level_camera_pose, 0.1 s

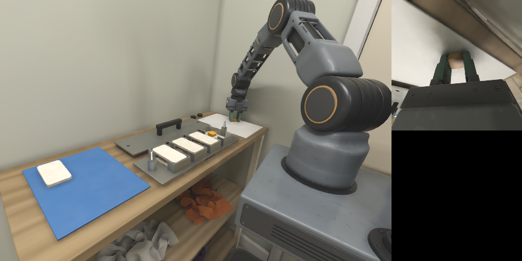R 218 286 875, 0 100 0, 100 0 5, 27. Base. Camera 1164, 3 38 92, 100 -7 0
R554572469500600500600500505027 B500500500

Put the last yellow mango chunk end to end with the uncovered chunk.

R554570469500600500600500505026
